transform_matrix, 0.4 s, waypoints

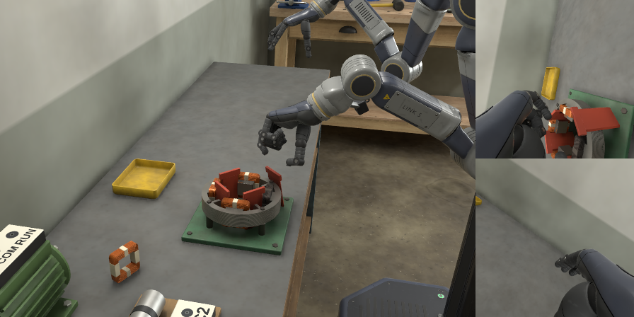R 487 -315 1001, 13 19 -97, 98 14 16, 96, tips 15 -12 123, 21 106 124, 4 106 125, -13 107 122, -28 104 102. L 431 294 932, 28 42 -86, -85 53 -2, 32, tips 16 -14 109, 15 -79 109, 6 -44 74, -10 -40 66, -22 -39 60. Base. Camera 307 1178 1394, 20 -87 -46, -97 -23 1
right matrix: -0.164 0.977 0.133 0.487 0.972 0.137 0.190 -0.315 0.168 0.161 -0.973 1.001; gripper: 0.096; thumb: 0.015 -0.012 0.123; index: 0.021 0.106 0.124; middle: 0.004 0.106 0.125; ring: -0.013 0.107 0.122; little: -0.028 0.104 0.102
left matrix: -0.444 -0.851 0.281 0.431 -0.740 0.525 0.420 0.294 -0.504 -0.022 -0.863 0.932; gripper: 0.032; thumb: 0.016 -0.014 0.109; index: 0.015 -0.079 0.109; middle: 0.006 -0.044 0.074; ring: -0.010 -0.040 0.066; little: -0.022 -0.039 0.060
base: 0.000 0.000 0.000

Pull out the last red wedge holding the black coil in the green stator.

right matrix: -0.164 0.977 0.134 0.487 0.972 0.137 0.190 -0.314 0.167 0.162 -0.973 1.001
left matrix: -0.580 -0.716 0.389 0.460 -0.644 0.695 0.318 0.361 -0.498 -0.066 -0.865 0.935; index: 0.016 -0.080 0.110; little: -0.021 -0.039 0.060
